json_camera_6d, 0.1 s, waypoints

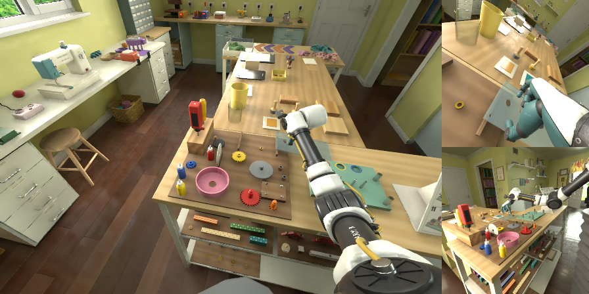R 298 -40 846, -7 69 72, 22 -69 69, 35, tips 16 11 116, 16 78 111, 7 43 74, -10 41 66, -21 39 60. Base. Head -23 42. Camera 617, 0 -73 -69
{"arm": {"position": [0.298, -0.040, 0.846], "rotation": [-0.973, -0.206, 0.101, 0.217, -0.689, 0.691], "gripper": 0.035, "thumb": [0.016, 0.011, 0.116], "index": [0.016, 0.078, 0.111], "middle": [0.007, 0.043, 0.074], "ring": [-0.010, 0.041, 0.066], "little": [-0.021, 0.039, 0.060]}, "base": [0.000, 0.000, 0.000], "head": [-0.399, 0.740]}

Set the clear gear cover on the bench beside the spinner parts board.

{"arm": {"position": [0.246, -0.035, 0.844], "rotation": [-0.978, -0.172, 0.118, 0.206, -0.701, 0.683], "gripper": 0.021, "thumb": [0.017, 0.023, 0.107], "index": [0.017, 0.070, 0.108], "middle": [0.007, 0.043, 0.074], "ring": [-0.010, 0.041, 0.066], "little": [-0.022, 0.039, 0.060]}, "base": [0.000, 0.000, 0.000], "head": [-0.395, 0.735]}
